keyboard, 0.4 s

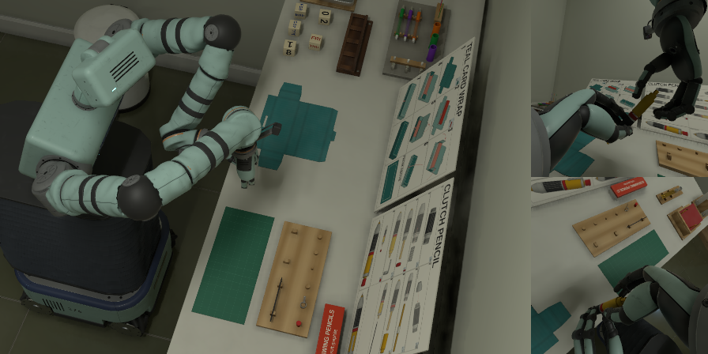R 0 1618 1050, 7 82 57, -5 57 -82, 30, tips 13 18 105, 18 61 105, 3 61 105. L -1 1657 1088, 66 38 -65, -74 49 -47, 10, tips 13 -27 105, 18 -50 105, 3 -50 105. Base. Camera 1777, 2 84 54, 100 -2 0

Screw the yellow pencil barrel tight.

R> k3 q40 l29 L> x10
